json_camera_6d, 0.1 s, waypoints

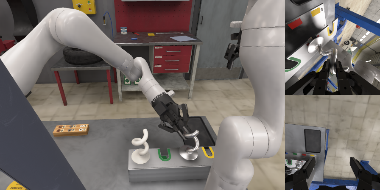R 396 -116 689, 1 86 52, 99 -8 12, 85. L 142 123 580, 54 74 -40, 65 -67 -36, 14. Camera 565, -1 -86 -52
{"right": {"position": [0.396, -0.116, 0.689], "rotation": [-0.143, -0.511, 0.848, 0.990, -0.079, 0.120], "gripper": 0.085}, "left": {"position": [0.142, 0.123, 0.580], "rotation": [0.535, 0.060, 0.843, 0.647, -0.671, -0.363], "gripper": 0.014}}

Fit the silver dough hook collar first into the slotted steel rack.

{"right": {"position": [0.396, -0.116, 0.689], "rotation": [-0.143, -0.511, 0.847, 0.990, -0.079, 0.120], "gripper": 0.085}, "left": {"position": [0.142, 0.129, 0.582], "rotation": [0.534, 0.058, 0.843, 0.646, -0.671, -0.363], "gripper": 0.000}}
